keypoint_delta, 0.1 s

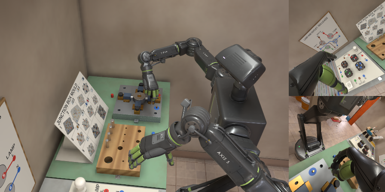R 75 1006 1226, -1 100 -1, 35 -1 -94, 20, tips 15 30 124, 24 64 125, 6 65 125, -10 43 56, -22 42 51. L 45 702 545, 0 100 0, 100 0 -9, 96, tips 15 12 123, 21 -106 124, 4 -106 125, -13 -107 122, -28 -104 102. Base. Camera 1173, 2 63 77, 100 -3 0

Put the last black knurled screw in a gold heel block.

R522502557505500487497500515t502519493i498489497m500490496r500500500l500500500 L501500501499499499499499499 B500500500
